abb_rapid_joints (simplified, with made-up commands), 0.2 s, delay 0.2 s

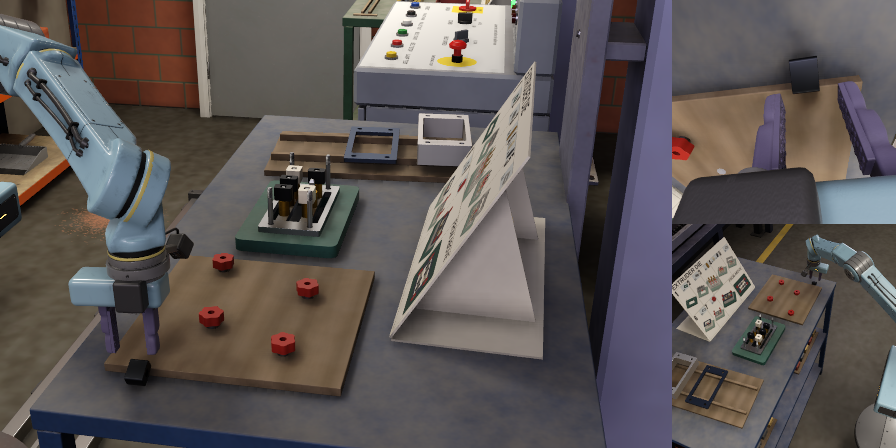R joints 20 61 -25 54 1 77 24, 659 -353 57, 4 -6 -100, -100 -5 -4, 37. Torso joints 503. Base. Camera 1021 -1163 615, -16 89 -43, 98 17 0
MoveAbsJ [20.1,61.2,-25.2,53.6,0.6,76.9,24.3], v10, fine, tool0;
g_MoveTo 36.7;
Set_torso [503.4];
Set_base [0.0,0.0,0.0];

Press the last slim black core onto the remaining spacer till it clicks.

MoveAbsJ [11.8,60.2,-33.0,61.9,-0.7,62.9,35.5], v200, fine, tool0;
g_MoveTo 29.7;
Set_base [0.0,0.1,0.0];
